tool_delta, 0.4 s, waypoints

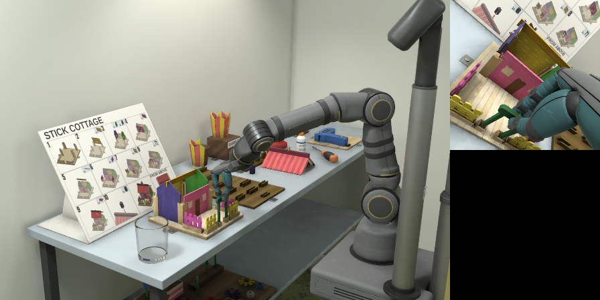R -8 571 1394, -3 100 -2, -73 -1 69, 3, tips 13 28 104, 18 42 106, 3 45 105. Base. Camera 653, 0 30 95, 100 0 0

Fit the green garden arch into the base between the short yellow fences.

R500500513500500500497t501505499i500499499m500499500 B500500500
